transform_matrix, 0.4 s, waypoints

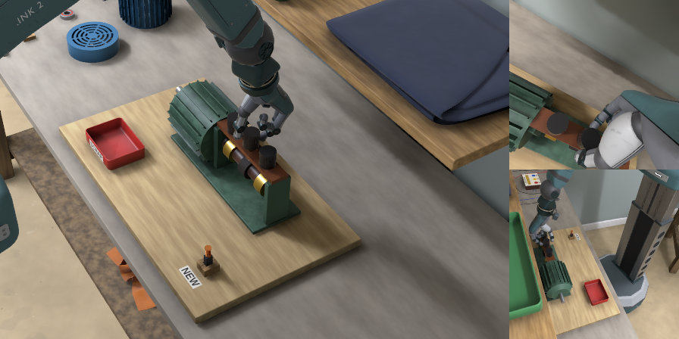R 655 1 1022, -27 28 -92, 84 -39 -37, 21, tips 15 21 124, 15 72 125, 6 44 70. Camera -200 -739 1979, 56 48 -68, 67 -74 3
matrix: 0.464 0.842 -0.275 0.655 0.877 -0.392 0.279 0.001 0.127 -0.370 -0.920 1.022; gripper: 0.021; thumb: 0.015 0.021 0.124; index: 0.015 0.072 0.125; middle: 0.006 0.044 0.070

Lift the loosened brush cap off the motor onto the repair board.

matrix: 0.804 0.590 0.074 0.653 0.480 -0.716 0.507 -0.001 0.352 -0.372 -0.859 1.022; gripper: 0.022; thumb: 0.015 0.021 0.125; index: 0.015 0.073 0.126; middle: 0.006 0.044 0.074
